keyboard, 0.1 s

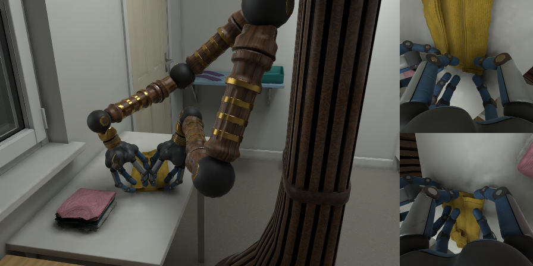R -239 685 1171, 42 91 6, -71 28 65, 54, tips 0 -37 179, 37 0 179, 0 37 179, -36 0 179. L -155 685 1180, -42 91 -2, 56 28 78, 54, tips 0 37 179, 36 0 179, 0 -37 179, -37 0 179. Base. Camera 1521, 0 38 92, 100 1 0

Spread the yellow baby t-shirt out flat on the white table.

R> f2 L> f2
